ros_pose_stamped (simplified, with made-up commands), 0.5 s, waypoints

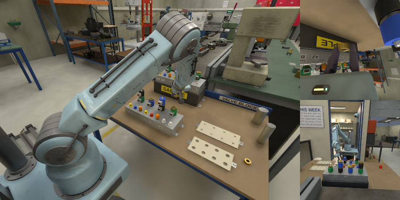R 656 -31 141, 29 41 -87, -83 56 -1, 27. Base. Camera -3 -343 572, 67 50 -55, 60 -80 0
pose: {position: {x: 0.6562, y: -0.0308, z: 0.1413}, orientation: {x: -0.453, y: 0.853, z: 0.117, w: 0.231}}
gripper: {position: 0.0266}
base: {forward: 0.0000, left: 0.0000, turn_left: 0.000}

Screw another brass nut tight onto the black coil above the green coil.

pose: {position: {x: 0.5885, y: 0.0933, z: 0.1813}, orientation: {x: -0.668, y: 0.697, z: 0.178, w: 0.191}}
gripper: {position: 0.0000}
base: {forward: 0.0000, left: 0.0002, turn_left: 0.000}
